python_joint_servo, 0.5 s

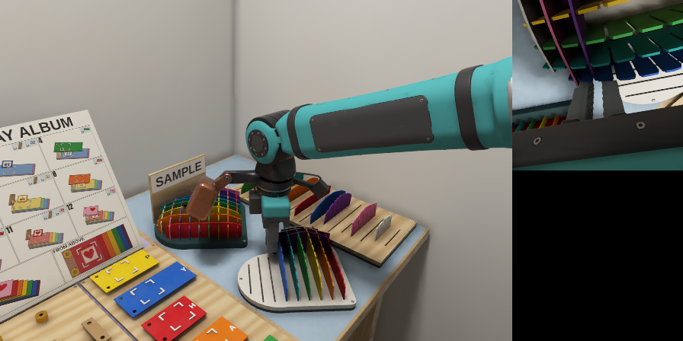R joints -41 2 111 -1 68 -51, 503 386 27, 0 -1 -100, -100 -4 0, 12. Base. Camera -108 450 482, 90 -4 -44, -3 -100 3
arm.servo_j([-0.722, 0.027, 1.933, -0.013, 1.184, -0.884])
arm.gripper.move(0.012)
base.move(0.000, 0.000, 0.000)

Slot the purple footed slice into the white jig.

arm.servo_j([-0.711, 0.006, 1.855, -0.012, 1.285, -0.927])
